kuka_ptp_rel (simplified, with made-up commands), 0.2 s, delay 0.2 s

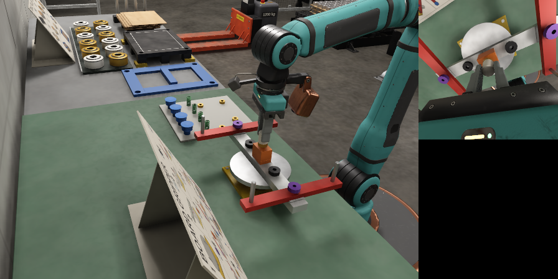R joints -7 -15 113 0 81 -160, 501 56 154, 0 1 -100, -22 -97 -1, 24. Base. Camera 942 716 632, -34 -77 -54, -92 38 4

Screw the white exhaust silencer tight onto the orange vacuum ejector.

PTP_REL {A1 0.10, A2 -0.16, A3 0.14, A4 0.15, A5 -0.14, A6 23.12}
GRIP(17.5)
